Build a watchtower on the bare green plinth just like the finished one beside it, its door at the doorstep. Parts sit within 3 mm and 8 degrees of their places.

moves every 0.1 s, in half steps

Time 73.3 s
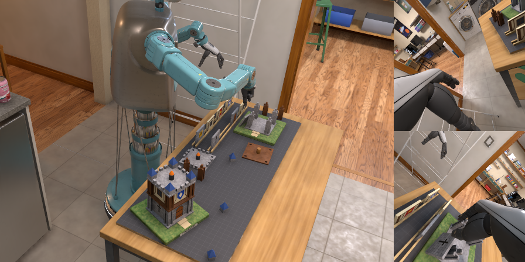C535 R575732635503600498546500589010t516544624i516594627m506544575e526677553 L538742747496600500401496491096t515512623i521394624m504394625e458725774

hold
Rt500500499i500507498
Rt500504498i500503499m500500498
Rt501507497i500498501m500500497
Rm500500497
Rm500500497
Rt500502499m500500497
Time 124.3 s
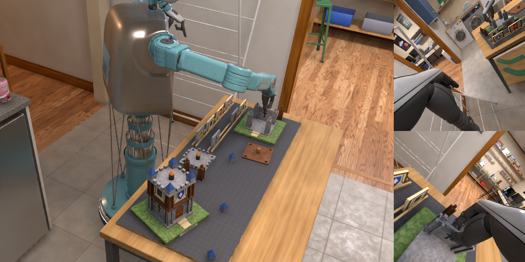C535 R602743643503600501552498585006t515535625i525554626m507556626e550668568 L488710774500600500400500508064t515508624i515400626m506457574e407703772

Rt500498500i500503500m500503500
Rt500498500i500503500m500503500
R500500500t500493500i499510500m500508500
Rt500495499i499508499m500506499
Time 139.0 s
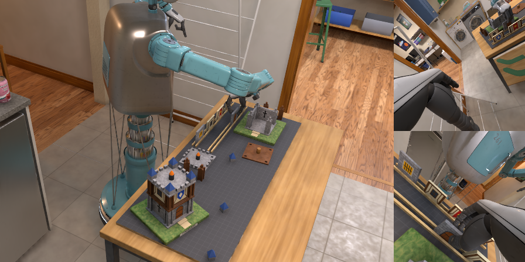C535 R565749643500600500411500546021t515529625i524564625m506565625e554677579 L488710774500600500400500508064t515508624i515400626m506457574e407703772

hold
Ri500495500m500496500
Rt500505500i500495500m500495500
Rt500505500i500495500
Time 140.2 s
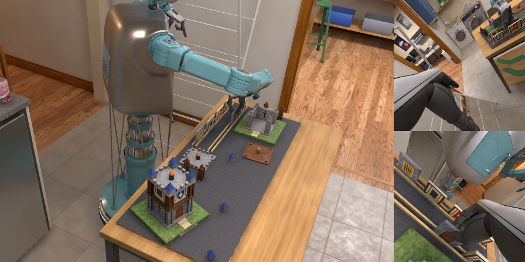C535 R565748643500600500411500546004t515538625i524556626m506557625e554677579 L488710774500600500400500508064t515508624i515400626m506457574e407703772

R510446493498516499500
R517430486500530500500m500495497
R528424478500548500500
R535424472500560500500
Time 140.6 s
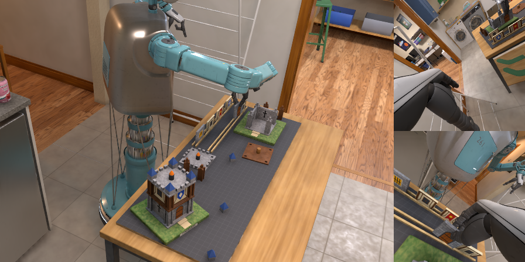C535 R569735640500600499423501564003t515538625i524556626m506556625e552670571 L488710774500600500400500508064t515508624i515400626m506457574e407703772

R537426473500564500500
R537436473500562500500e469468448
R537446473500562500500e467472452
R537458473500562500500e467480456
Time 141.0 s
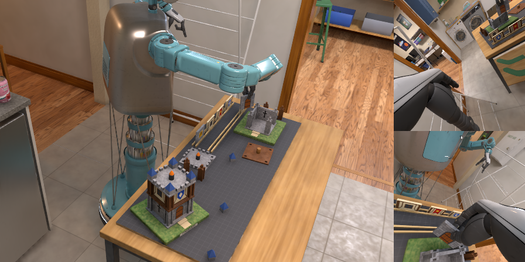C535 R576721634500600499459501591003t515538625i524556626m506556625e545663560 L488710774500600500400500508064t515508624i515400626m506457574e407703772

R537474473500562500500e469488462
R537484473500562500500
R535490472501562498500
R535492472501562498500
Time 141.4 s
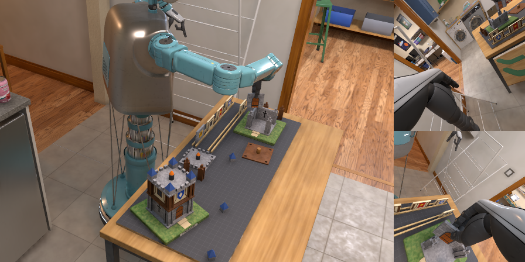C535 R584716628500600499504501600003t515538625i524556626m506556625e538662553 L488710774500600500400500508064t515508624i515400626m506457574e407703772

R535498472500562500500
R532514478500554500500
R525536485500540500500
R513542491500524500500
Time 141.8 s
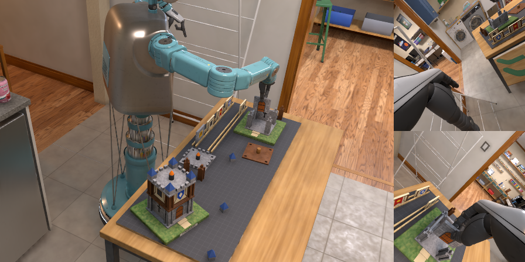C535 R591720624500600499541501591003t515538625i524556626m506556625e535662549 L488710774500600500400500508064t515508624i515400626m506457574e407703772

R504532495
R501516498
hold
R500502500500500500500
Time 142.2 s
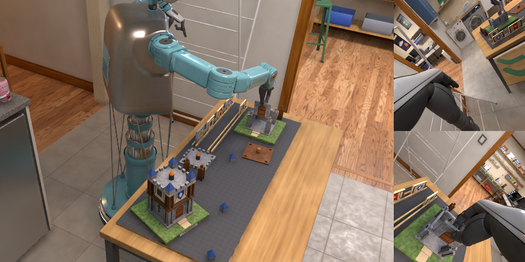C535 R591724623500600500545500589003t515538625i524556626m506556625e535663549 L488710774500600500400500508064t515508624i515400626m506457574e407703772

hold
hold
R498500499504504502500
R498502499507506503500
R499506497507506503500
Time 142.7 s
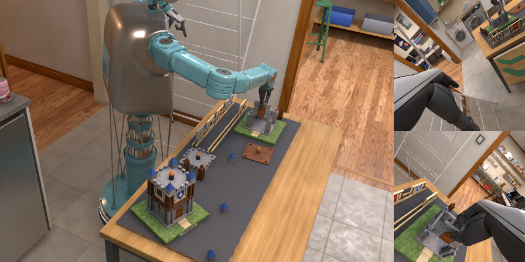C535 R591724623499600502547499588003t515538625i524556626m506556625e534664548 L488710774500600500400500508064t515508624i515400626m506457574e407703772

R501510498
R500510500
R500510500
R500506500
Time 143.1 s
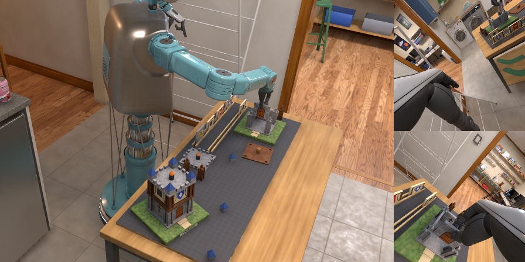C535 R591726623498600504549498587003t515538625i524556626m506556625e534665548 L488710774500600500400500508064t515508624i515400626m506457574e407703772

hold
hold
R500508500500498500500
R500520500e505500504
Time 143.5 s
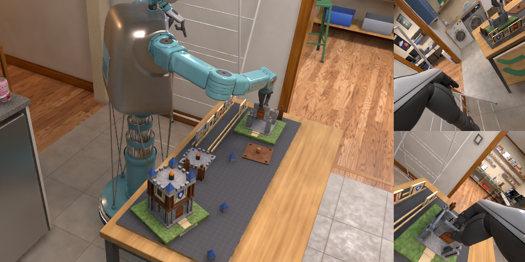C535 R591728623498600504548498588003t515538625i524556626m506556625e534665548 L488710774500600500400500508064t515508624i515400626m506457574e407703772

R500538500499498502500e509504509
R500552500e509510509
R498562499e509514509
R500558500
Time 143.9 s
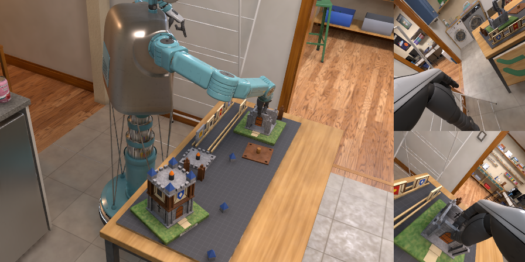C535 R591739623497600503547499588003t515538625i524556626m506556625e536667550 L488710774500600500400500507064t515508624i515400626m506457574e407703772

R500540500
R500524500
hold
hold
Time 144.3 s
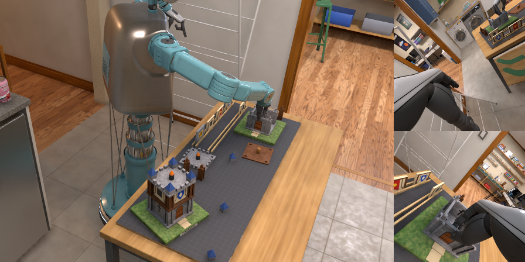C535 R591743623497600503547498588003t515538625i524556626m506556625e537668551 L488710774500600500400500508064t515508624i515400626m506457574e407703772

hold
Rt501509497i499495498m500497499
Rt500503499i500498499m500499499
Rt500499500i500501500m500501500
R500502500t500499500i500501500m500501500
Rt500498500i500502500m500502500
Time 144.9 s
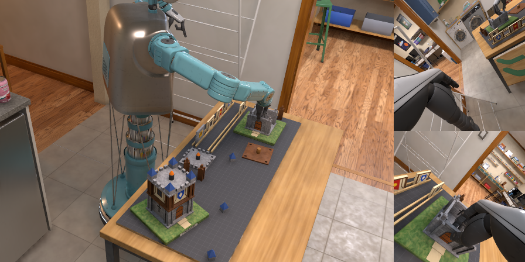C535 R591743623497600503547498588007t515536625i524557626m507558625e537668551 L488710774500600500400500508064t515508624i515400626m506457574e407703772

Rt500498500i500503500m500503500
Rt500494500i500507500m500506500
Rt500493500i500507500m500507500
Rm500504500
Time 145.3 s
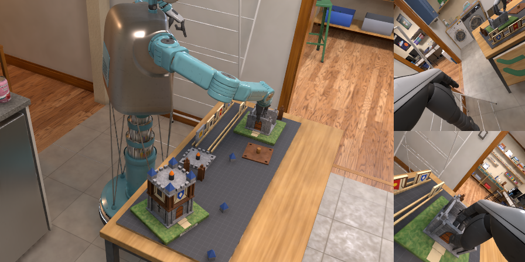C535 R591743623497600503547498588019t515530625i524564626m507564625e537669551 L488710774500600500400500508064t515508624i515400626m506457574e407703772

Rt500498499
hold
hold
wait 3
R498492499497500497500
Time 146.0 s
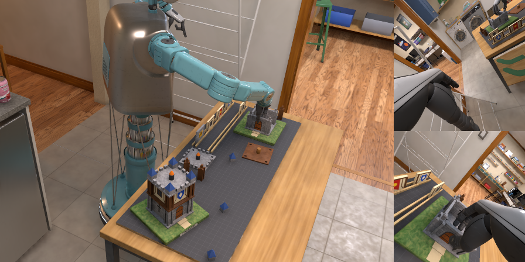C535 R591743623498600503547498588021t515529624i524565626m507565625e537668551 L488710774500600500400500508064t515508624i515400626m506457574e407703772

R494480499494498495500
R486458498495490496500
R475442493499482497500
R448448483500466500500
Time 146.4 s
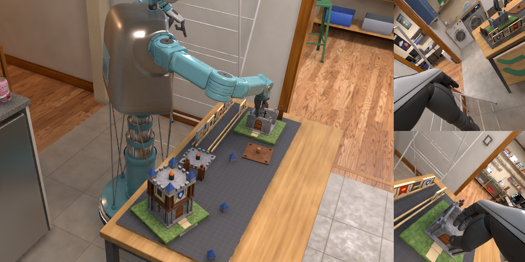C535 R587734621501600500539499592021t515529624i524565626m507565625e534666548 L488710774500600500400500508064t515508624i515400626m506457574e407703772

R427468477500450500500
R415492474500442500500
R411508472499440502500
R413516473499438502500
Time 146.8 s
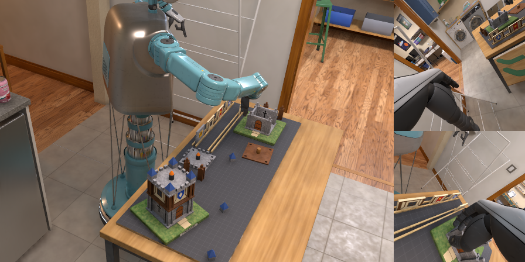C535 R569732616501600500498500600021t515529624i524565626m507565625e526666542 L488710774500600500400500508064t515508624i515400626m506457574e407703772

R412520475499438502500
R413520473499440502500
R411520472499440502500
R413520473499440502500
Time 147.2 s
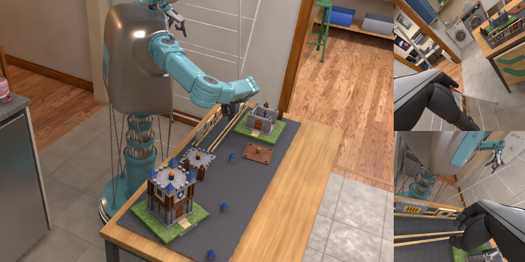C535 R550737611501600500455500589021t515529624i524565626m507565625e521667539 L488710774500600500400500508064t515508624i515400626m506457574e407703772

R413520473499440502500
R411520472499440502500
R411520472500440500500
R420518474500446500500
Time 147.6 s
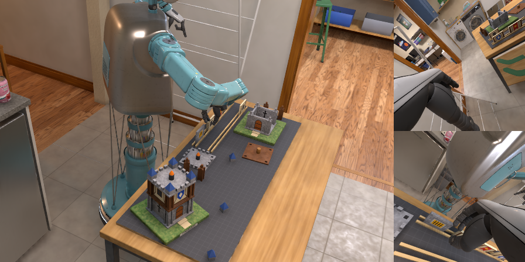C535 R532741605501600500421501562021t515529624i524565626m507565625e518668538 L488710774500600500400500508064t515508624i515400626m506457574e407703772

R433514478499454502500
R456510486499468502500
R477506494499484502500
R490502498500494500500
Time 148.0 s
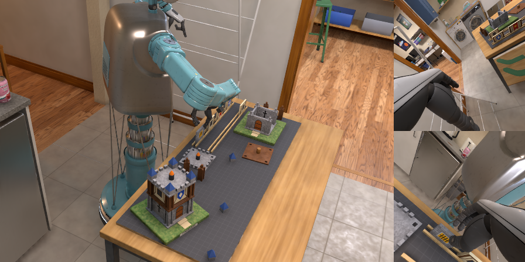C535 R524743602500600500411500545021t515529624i524565626m507565625e517668537 L488710774500600500400500508064t515508624i515400626m506457574e407703772

hold
hold
hold
R502510501499500502500
R504518502
